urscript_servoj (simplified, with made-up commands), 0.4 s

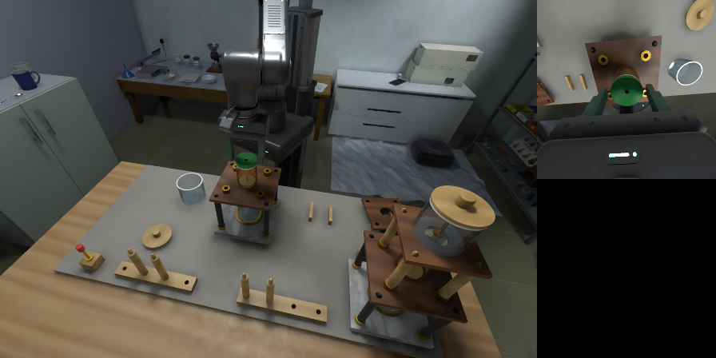R joints -35 24 95 0 60 12, 443 188 260, 0 0 -100, 39 -92 0, 69. Torso joints 473. Base. Camera 837 521 655, -62 -41 -67, -57 82 2
servoj([-0.6083, 0.4254, 1.6636, -0.0001, 1.0500, 0.2126])
rq_move(95)
set_torso([0.473])
set_base([0.000, 0.000, 0.0000])

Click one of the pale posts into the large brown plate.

servoj([-0.6039, 0.4108, 1.6451, 0.0001, 1.0828, 0.2081])
